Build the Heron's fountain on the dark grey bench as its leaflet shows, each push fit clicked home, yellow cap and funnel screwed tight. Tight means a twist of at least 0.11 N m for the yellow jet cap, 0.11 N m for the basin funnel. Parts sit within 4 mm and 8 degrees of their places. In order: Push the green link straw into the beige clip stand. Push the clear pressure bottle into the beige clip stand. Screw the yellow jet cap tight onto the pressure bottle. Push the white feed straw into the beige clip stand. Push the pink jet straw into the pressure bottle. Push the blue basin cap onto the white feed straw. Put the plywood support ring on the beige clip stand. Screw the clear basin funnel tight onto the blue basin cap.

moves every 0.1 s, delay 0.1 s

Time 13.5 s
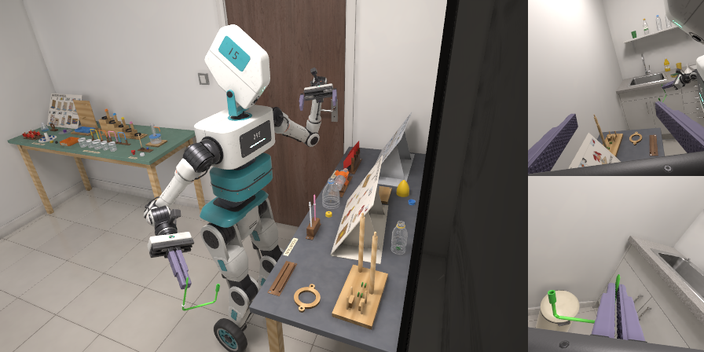C528 R421682443538536415417473451005e370695560 L542616623484510402402512518128e540682700

R462482499503516490500
R462479500503516490500
R463477502501515490500
R465476503500515491500
R471478504500513492500
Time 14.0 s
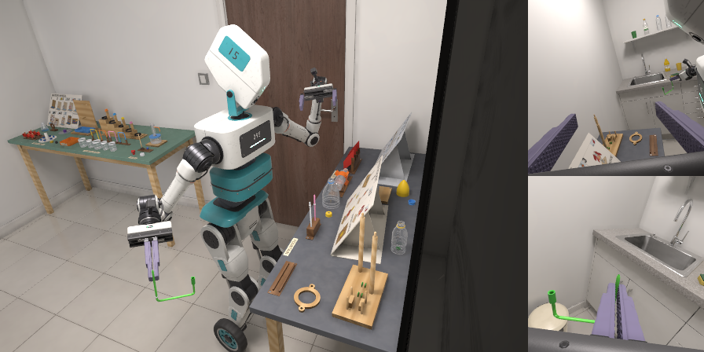C528 R400671442520535408403493476005e372697558 L542616623484510402402512518128e540682700

R478481503500510494500
R488489502500506497500
R496496500
hold
hold
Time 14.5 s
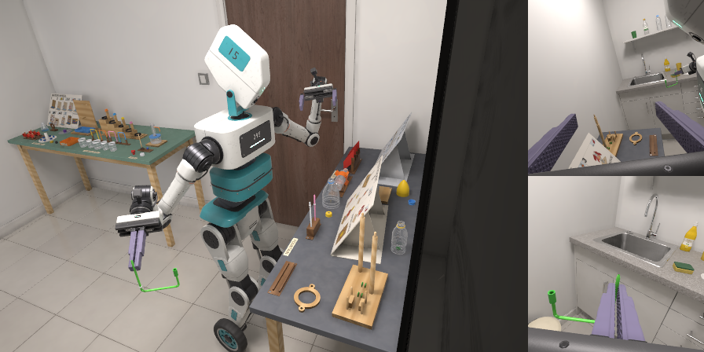C528 R392664443510534407401500489005e372696555 L542616623484510402402512518128e540682700

B500500501
B500500507
B500500520
R501500500 B500500535
L500500501 B500500547
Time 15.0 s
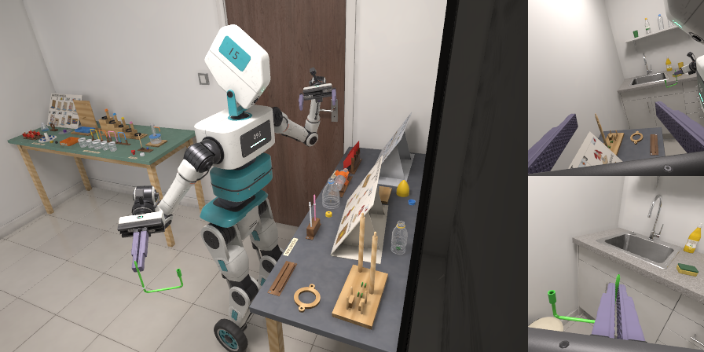C528 R399664441514534407401500485005e376696551 L542616627488510401402512513128e535682705

B500500557
R501500500 B500500565
B500500570
R501500500 L500500501 B500500572
B500500572
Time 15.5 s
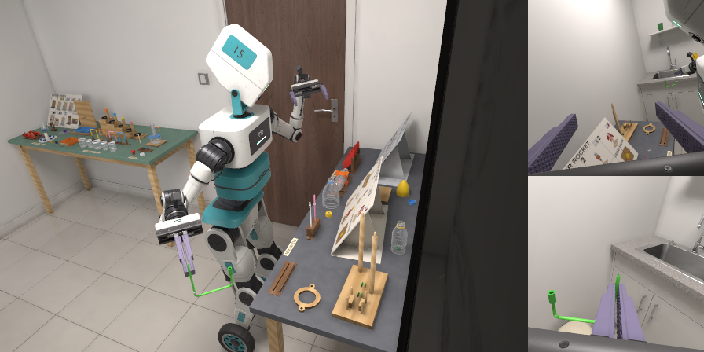C528 R443664434536534413408500462005e395696535 L537616650512510401401512490128e510682724

L500500500 B500500568
B500500560
B500500550
R499500500 L500500499 B500500539
B500500526
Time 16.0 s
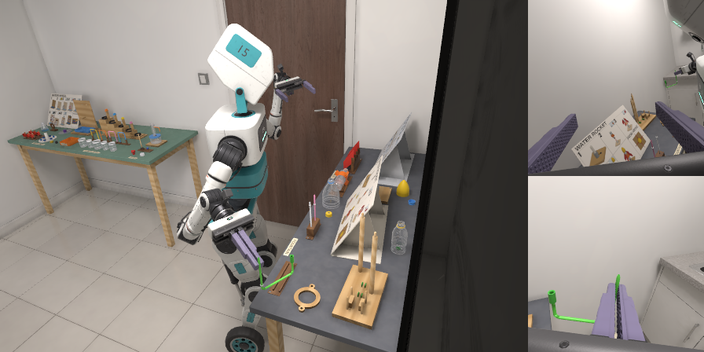C528 R485664438555534424419500442005e413696526 L527616670534510407406512467128e486682736

R499500500 B500500512
R498500500 L501500499 B492500502
B479500499
B466500499
R497499500 B463500500
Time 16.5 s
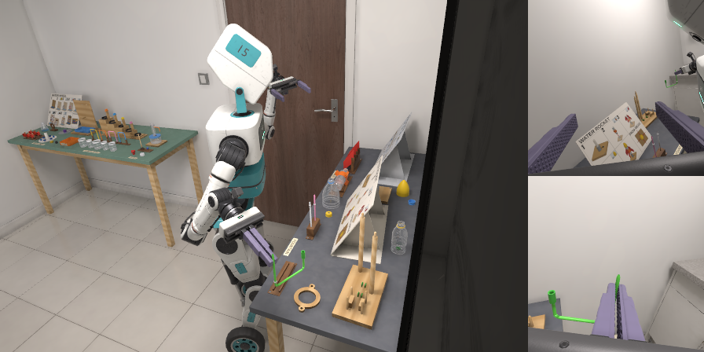C528 R485664440557535426421500439005e407696526 L520616672537510408407512465128e475682737

B472500500
B488500502
B499500510
B503500524
R501500501 B502500540
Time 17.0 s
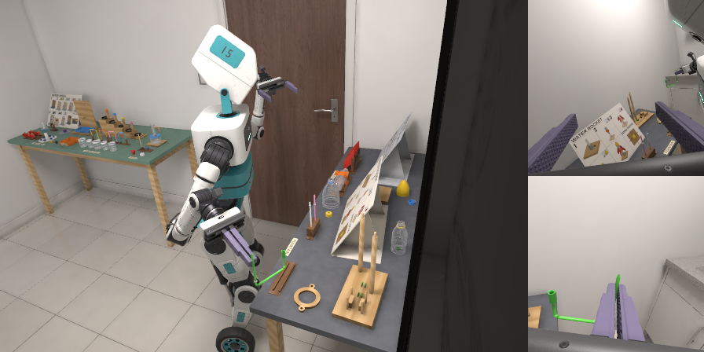C528 R479664442559534427422500437005e403696525 L509616675539511408408512462128e464682739

Re497498500 L498500501 B500500553
R501500500 L499500501 B500500563
R501500500 B500500568
L500500500 B500500568
B499500565
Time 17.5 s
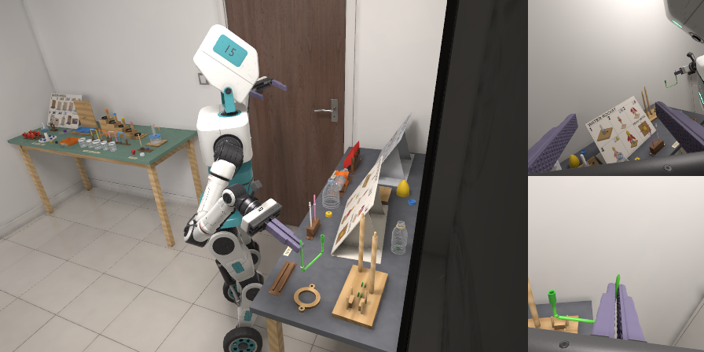C528 R518664457574534442438500422005e425696521 L494616691558510419419512443128e435682743

B499500558
B500500546
B500500532
R500500500 B500500517
R498500499 L501500499
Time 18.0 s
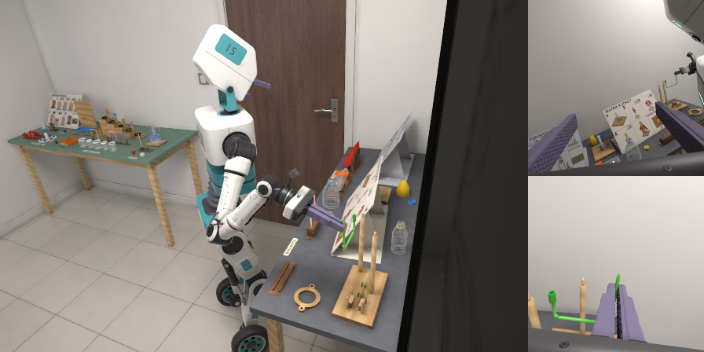C528 R545664475583534456453500412005e440696521 L480616701572510431430512429128e415682742

hold
hold
hold
R500502500
R498513499
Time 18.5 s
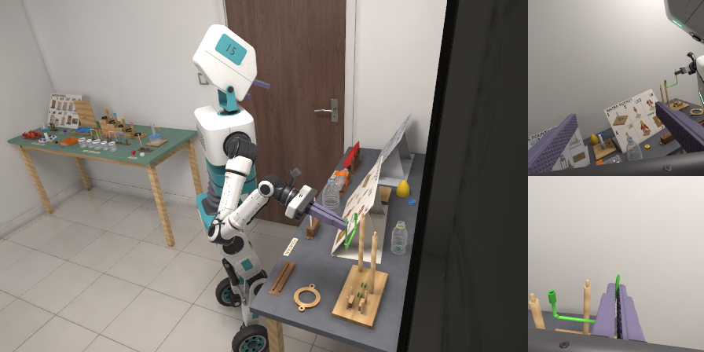C528 R544664475583534456453500412005e440696521 L480616701572510431430512429128e416682742

R497525499
R495535501
R494541503
R495542504
R499539502
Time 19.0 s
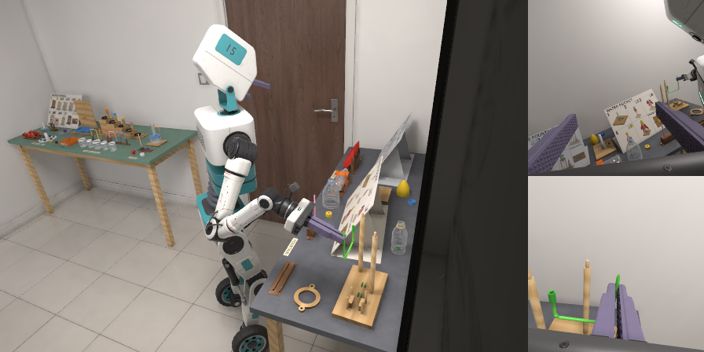C528 R542681475583534456453500412005e433702538 L480616701572510431430512429128e416682742

R504532499
R508524497
R506513497
R502504499
hold
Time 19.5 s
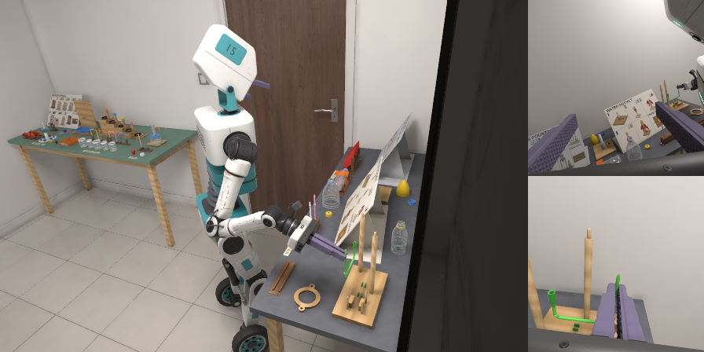C528 R544694475583534456453500412005e433705543 L480616701572510431430512429128e416682742

hold
R512510493
R523521487
R523529487
R515532491499500500500e507503500
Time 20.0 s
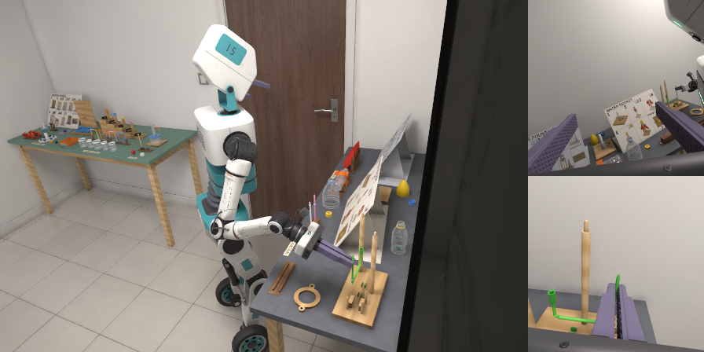C528 R552702471583535456453500412005e439706541 L480616700572510431430512429128e416682742

R507530496
R502526499
R500519500
R500512500
R500509500
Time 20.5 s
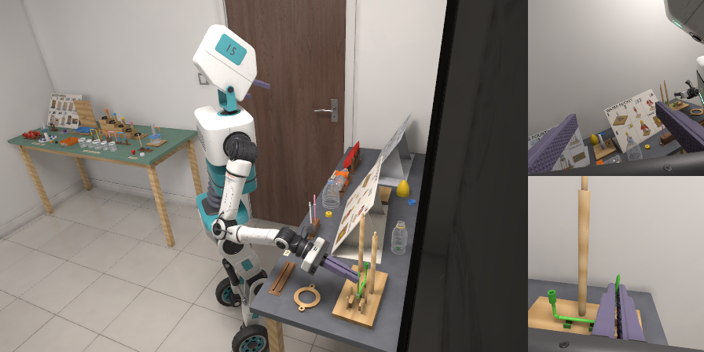C528 R554714470583534456453499412005e439707544 L480616701572510431430512429128e416682742

R500508500
R500505500
hold
hold
R500504500
R500508500
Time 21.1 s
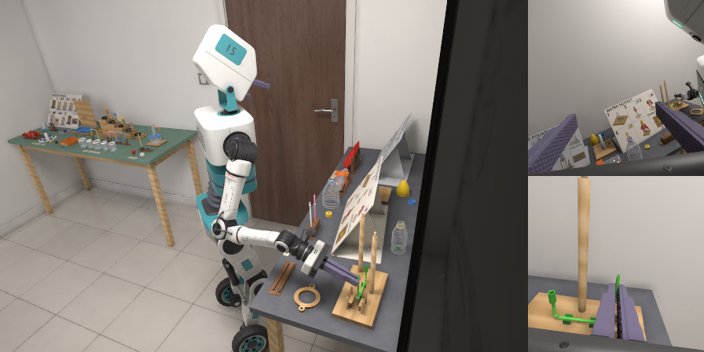C528 R554717470583534456453499412005e439707544 L480616701572510431430512429128e416682742

R499510500
R499513500
R500517500
R500520501
R500520501
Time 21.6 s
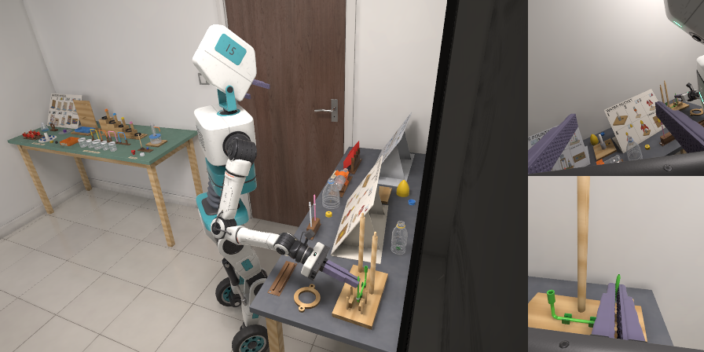C528 R554718469584531455453500412005e438707544 L480616701572510431430512429128e416682742

hold
hold
R500514501
R500508501
R500502501
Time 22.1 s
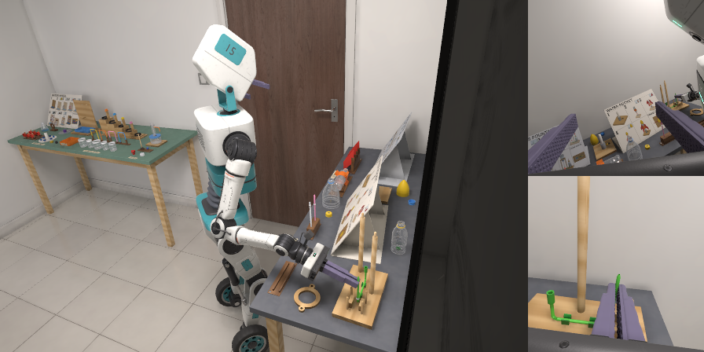C528 R554718470584531455453500412005e438707545 L480616701572510431430512429128e416683742

R500497501
R499496501
hold
R500497500
hold
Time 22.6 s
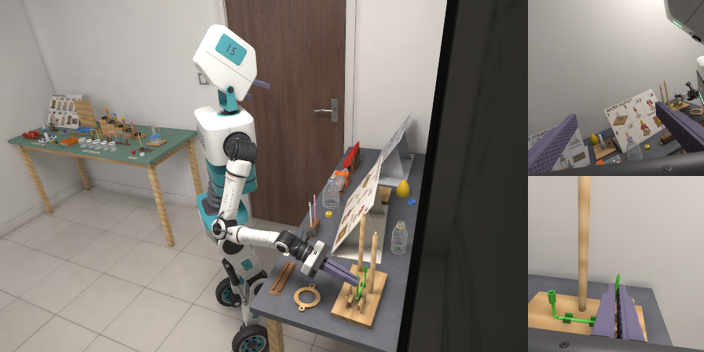C528 R554717470583534456453499412005e439707544 L480616701572510431430512429128e416682742

R500498500500500499500
hold
R500500500
R500502500500500499514
hold
hold
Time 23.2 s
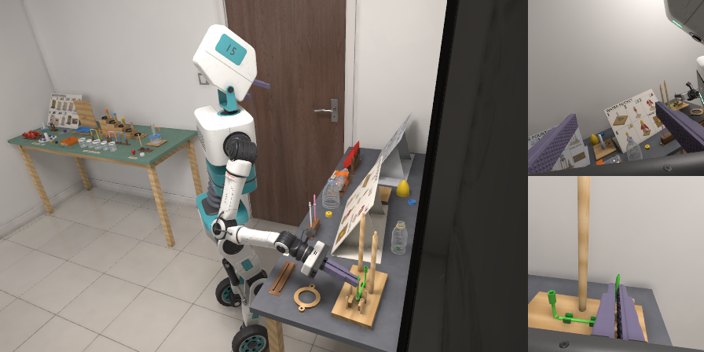C528 R554718470583533456453500412005e438707544 L480616700572510431430512429128e416682742

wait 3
R500501500
hold
hold
R488495507
R475489515
